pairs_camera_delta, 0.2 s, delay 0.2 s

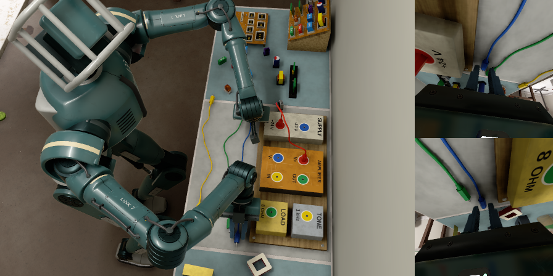R 87 275 1281, -2 86 51, 99 9 -11, 21. L 148 -72 1490, 11 6 99, -99 -10 12, 21. Base. Camera 2070, -5 -52 -85

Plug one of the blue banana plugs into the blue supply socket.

R: position x=+0 y=+9 z=+17 rotation rx=+0.3 ry=-0.9 rz=-0.7 | L: position x=+0 y=+7 z=+12 rotation rx=-0.1 ry=-0.2 rz=-0.4 | base forward=+0 left=+0 turn_left=+0.0
